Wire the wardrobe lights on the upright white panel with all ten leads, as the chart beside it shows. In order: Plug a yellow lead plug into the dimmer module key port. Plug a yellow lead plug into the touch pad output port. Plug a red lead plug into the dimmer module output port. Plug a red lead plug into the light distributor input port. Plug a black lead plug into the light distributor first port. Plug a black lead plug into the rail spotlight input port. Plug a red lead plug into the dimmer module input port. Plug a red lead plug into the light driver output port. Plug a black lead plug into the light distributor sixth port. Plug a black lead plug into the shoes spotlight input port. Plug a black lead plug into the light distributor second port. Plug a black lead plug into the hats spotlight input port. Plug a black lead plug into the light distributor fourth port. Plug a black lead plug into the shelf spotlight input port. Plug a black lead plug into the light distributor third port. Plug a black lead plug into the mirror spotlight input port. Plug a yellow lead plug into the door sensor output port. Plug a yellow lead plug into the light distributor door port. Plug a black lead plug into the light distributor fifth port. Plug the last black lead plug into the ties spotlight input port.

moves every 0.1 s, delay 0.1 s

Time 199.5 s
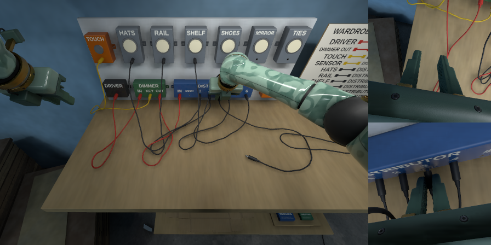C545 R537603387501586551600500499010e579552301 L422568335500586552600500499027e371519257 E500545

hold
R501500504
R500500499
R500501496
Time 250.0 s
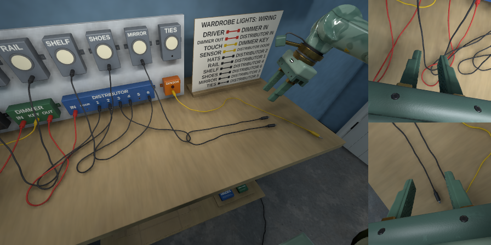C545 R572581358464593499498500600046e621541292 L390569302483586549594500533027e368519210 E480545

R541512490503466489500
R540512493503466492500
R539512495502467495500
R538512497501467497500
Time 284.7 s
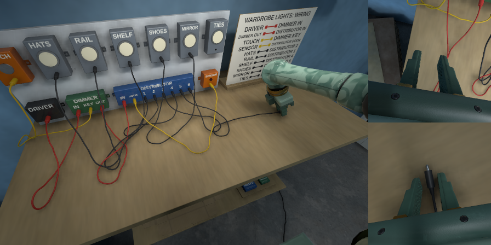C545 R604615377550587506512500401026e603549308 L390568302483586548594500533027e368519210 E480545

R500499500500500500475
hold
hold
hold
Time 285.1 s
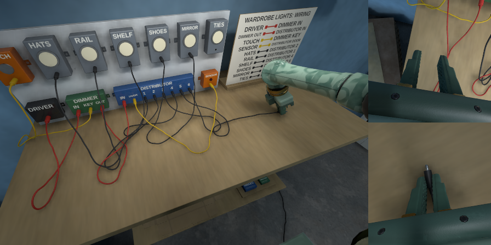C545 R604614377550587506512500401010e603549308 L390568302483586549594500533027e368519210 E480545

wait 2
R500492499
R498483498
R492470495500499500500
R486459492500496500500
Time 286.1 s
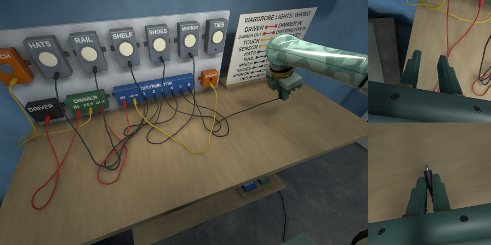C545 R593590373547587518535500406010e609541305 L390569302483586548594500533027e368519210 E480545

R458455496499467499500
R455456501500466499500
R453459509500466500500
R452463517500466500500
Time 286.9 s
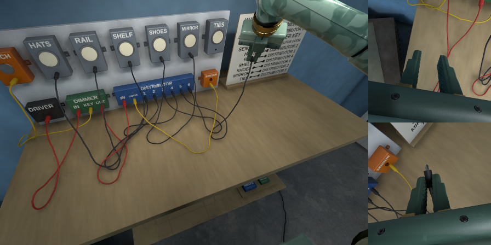C545 R556559385512587547597499477010e601534311 L390568302483586548594500533027e368519210 E480545

R471496545502467500500
R478500538502469500500
R486502526502475500500
R492503516502483500500
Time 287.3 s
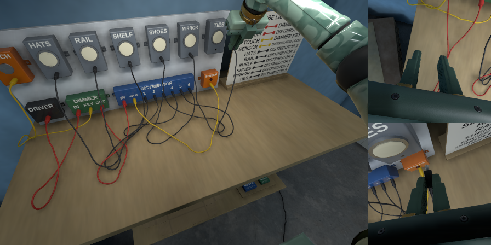C545 R544558402489587547597500523010e588536318 L390568302483586548594500533027e368519210 E480545

R497502508502492500500
hold
hold
hold
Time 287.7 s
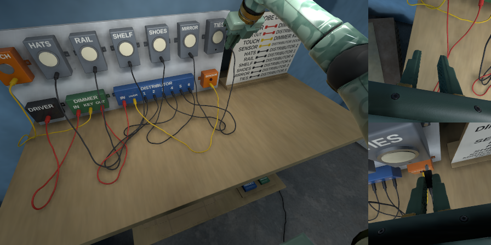C545 R542558405483587547594500534010e584537319 L390568302483586549594500533027e368519210 E480545

hold
R501499499
R502499499
hold
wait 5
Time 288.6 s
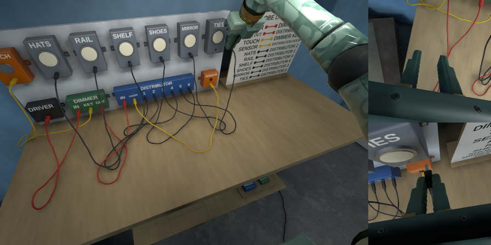C545 R543558405484587547594500533010e584537319 L390568302483586548594500533027e368519210 E480545

R490506497
R480512495e497503501
R478514497
R483511499500499501500
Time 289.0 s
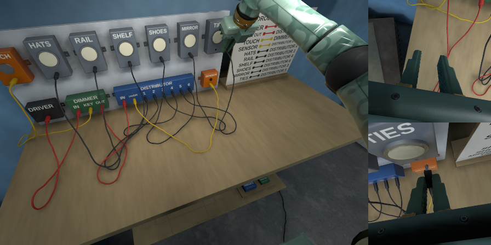C545 R538562404484587547594499533010e584538319 L390568302483586548594500533027e368519210 E480545

R491507499
hold
hold
hold
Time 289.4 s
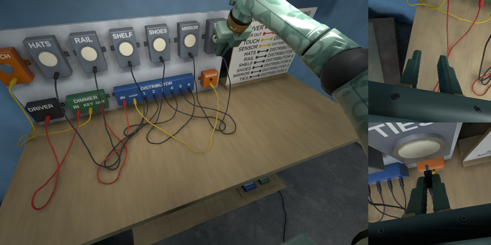C545 R534564404483586547594500534010e582539320 L390568302483586549594500533027e368519210 E480545

R500500500
hold
R501499500501501500500
R502498500
R502498501
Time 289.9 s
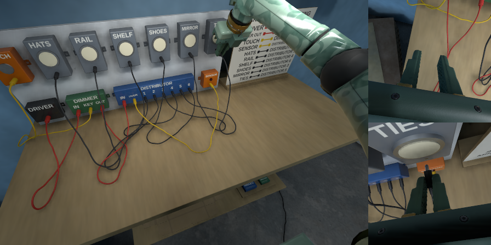C545 R534564404483586548594500534010e582539320 L390568302483586548594500533027e368519210 E480545

R500498504
R498499506
R497499506
R497499506
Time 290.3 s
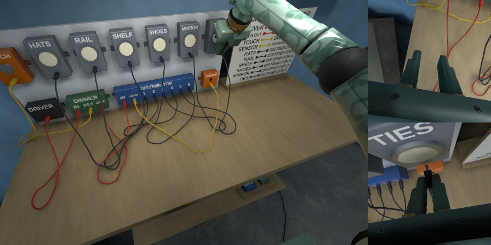C545 R534564406483586548594500533010e581539320 L390568302483586548594500533027e368519210 E480545

R498500507
R497500509
R497500510
R497500510
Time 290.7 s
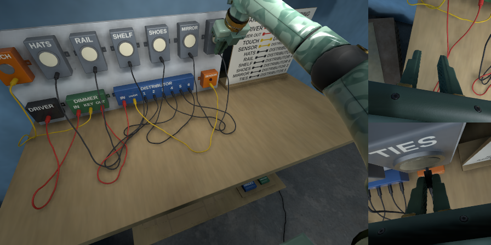C545 R533564408483587547594500534010e577538322 L390568302483586549594500533027e368519211 E480545

hold
hold
hold
R499500503
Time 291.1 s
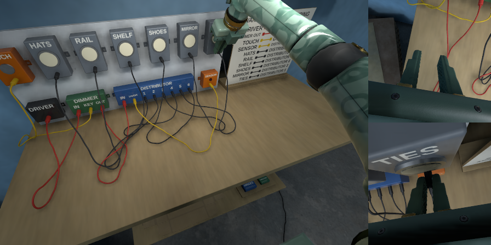C545 R533564409483587547594500534010e575537323 L390568302483586549594500533027e368519211 E480545

R500500501502501501514
R500500500
hold
hold
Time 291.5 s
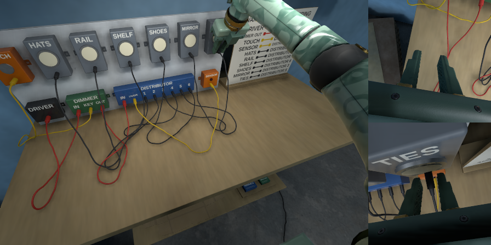C545 R533564408483586548594500533024e577538321 L390568302483586548594500533027e368519210 E480545

R501498499
R502493496
R503487491
R506481479
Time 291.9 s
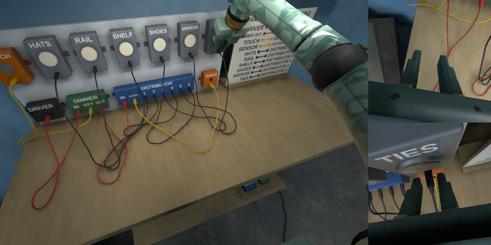C545 R534562407483586548595500533024e577538321 L390568302483586548594500533027e368519210 E480545

R509479466
R510485455
R509495447
R506507445
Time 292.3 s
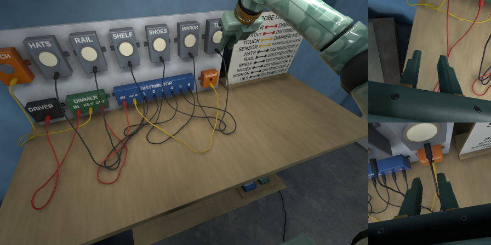C545 R537556393483586549595500532024e589537317 L390568302483586549594500533027e368519210 E480545

R503514445499499500500
R500519446
R498520448
R498520454
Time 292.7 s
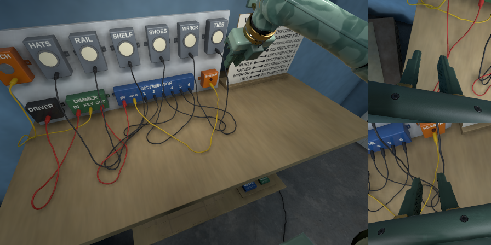C545 R538562370483585550594500533024e605539308 L390568302483586549594500533027e368519210 E480545

R498516462
R499512473499500500500
R499508484
R500504492
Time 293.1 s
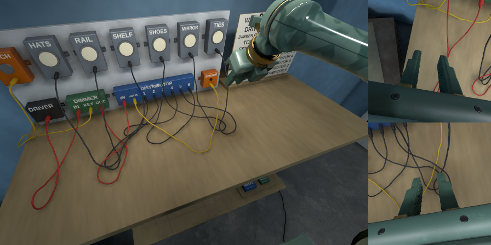C545 R538568356483585549595500533024e611540303 L390568302483586549594500533027e368519210 E480545

hold
hold
hold
hold
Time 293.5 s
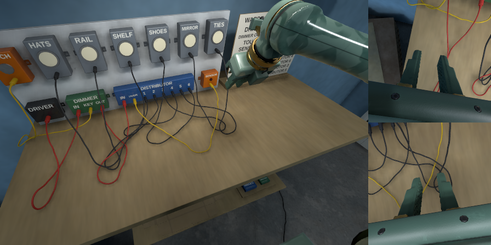C545 R538568355483586549595500533024e612540302 L390568302483586549594500533027e368519210 E480545

hold
hold
hold
hold
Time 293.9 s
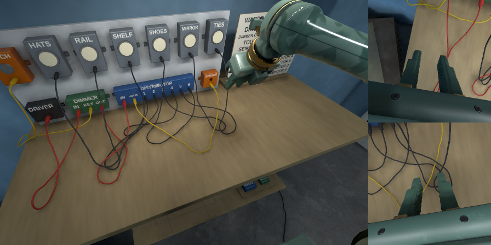C545 R537568355483586549594500533024e612540302 L390568302483586549594500533027e368519210 E480545

hold
hold
hold
hold
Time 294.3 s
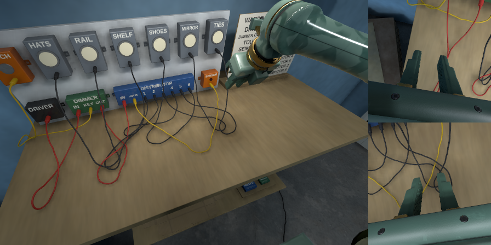C545 R537568355483586549594500533024e612540302 L390568302483586549594500533027e368519210 E480545

done
